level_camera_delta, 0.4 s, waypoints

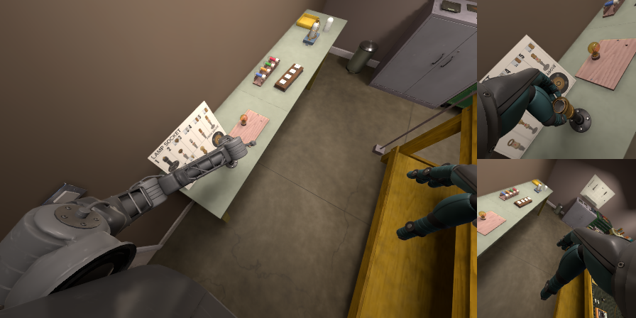R 300 280 49, 0 100 0, 57 0 82, 96, tips 15 -12 123, 21 106 124, 4 106 125, -13 107 122. L -45 724 394, 2 100 1, 50 0 -87, 39, tips 15 -16 124, 24 -70 126, 7 -69 125, -10 -42 56. Base. Camera 1747, 0 91 43, 100 0 0

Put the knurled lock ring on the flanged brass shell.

R500500500 L498507501500500500485t501484497i499508498m500507497r500500501 B500500500
